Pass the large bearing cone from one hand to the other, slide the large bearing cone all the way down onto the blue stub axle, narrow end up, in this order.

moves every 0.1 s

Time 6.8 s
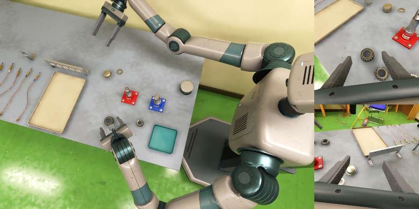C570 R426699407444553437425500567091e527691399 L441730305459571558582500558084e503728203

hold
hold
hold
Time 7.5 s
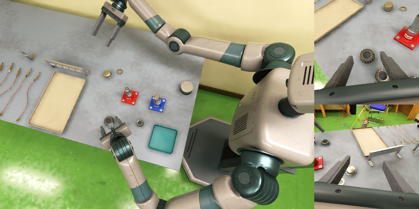C570 R426699406444553437425500566091e527691399 L439735307459571558582500558073e504729205

L488528518
L490524517
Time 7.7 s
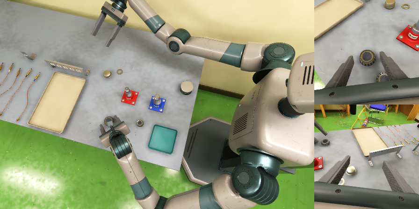C570 R426699406444553437425500566091e527691399 L437740311459571558582500558073e504731208

L491519514
L493516511
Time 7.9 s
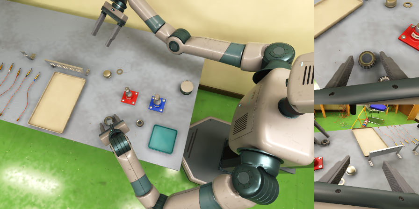C570 R426699406444553437425500566091e527691399 L435743313459571558582500558073e505732210

L495510507
L498505503500500500497
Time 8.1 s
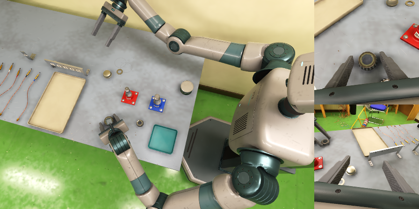C570 R426699406444553437425500566091e527691399 L434745314459571558582500558073e505733211

L500501501500500500497
L501499500500500500460
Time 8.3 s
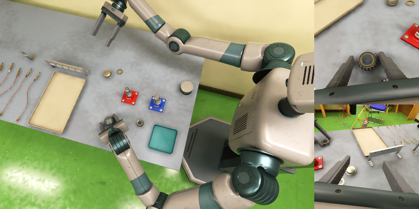C570 R426699406444553437425500566091e527691399 L434745314459571558582500558056e505733211

L501498500500500500460
L501499500500500500490
L502499500500500500490
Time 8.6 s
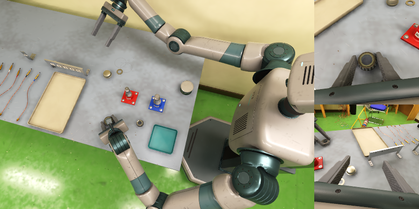C570 R426699406444553437425500566091e527691399 L434745314459571557582500558055e505733211

L502499500501500500490
hold
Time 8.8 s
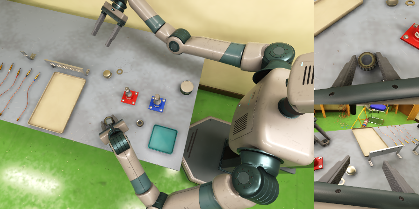C570 R426699406444553437425500566091e527691399 L434745314459571558582500558055e505733211

L501499500
L501499500500500500500
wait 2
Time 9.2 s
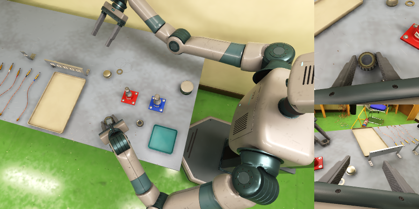C570 R426699406444553437425500566091e527691399 L434745314459571558582500558055e505733211

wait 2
R502497500 L501497500
R502492500e501491504 L501492500e499493502
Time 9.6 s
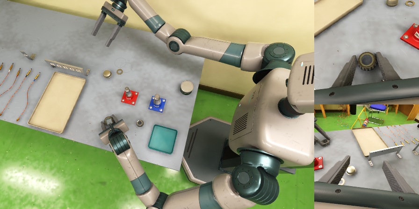C570 R426699406444553437425500566091e527691399 L434745314459571558582500558055e505733211

R502484500e501483504 L501484500e499485502
R502475499e501475503 L501474500e499477502
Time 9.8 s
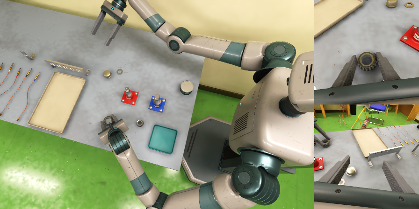C570 R426696406444553437425500566091e528690400 L434743314459571558582500558055e505732211

R502468499e500468502 L501467500e497472503
R502466499e499466502 L501464500e496470503
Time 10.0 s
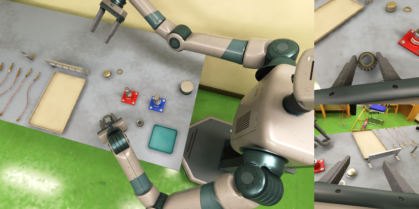C570 R426691406444553437425500566091e528685400 L434737314459571558582500558055e505728211

R501467500e499466502 L501466500e497470502
R501470500e499468502 L501469500e498471502
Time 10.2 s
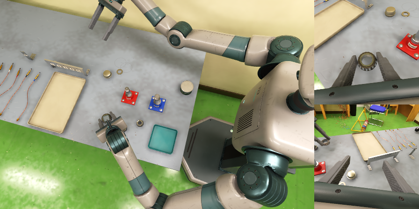C570 R426686406444553437425500566091e527680400 L434732314459571558582500558055e504723212

R501471500e500469502 L501471499e499472502
R502472500e500470501 L501472499e499473502
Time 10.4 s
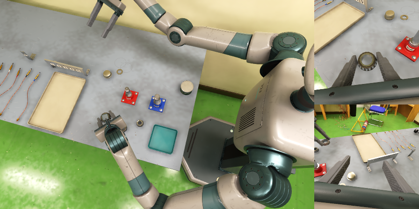C570 R426682406444553437425500566091e527676400 L434727314459571558582500558055e504718212

R502472499e500470501 L501472499e500473502
R502472499e500470501 L501473500e500473502
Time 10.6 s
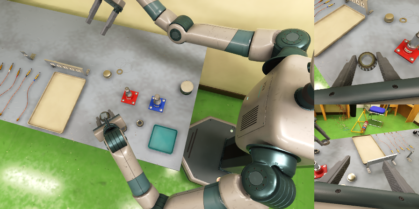C570 R426677406444553437425500566091e527671400 L434723314459571558582500558055e504714211

R502472499e500469501 L501472500e499472502
R502472500e500469501 L501472500e499472502
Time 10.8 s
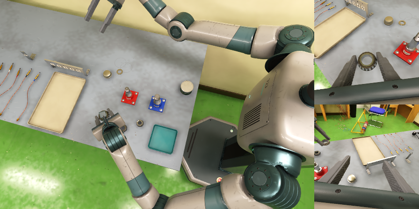C570 R426673406444553437425500566091e528667400 L434719314459571558582500558055e504709212

R502474500e500470501 L501474500e500473502
R502479499e501474501 L501479500e502476501
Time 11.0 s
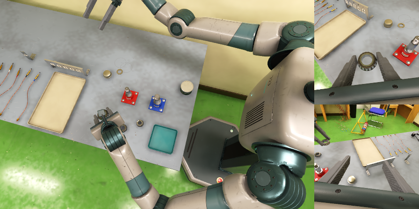C570 R426670407444553437425500566091e528663400 L434715314459571558582500558055e504705211

L501487500e502484502
hold
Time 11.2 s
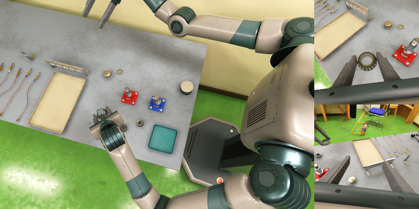C570 R426667406444553437425500566091e528659400 L434713314459571558582500558055e505701211

R501498500
hold
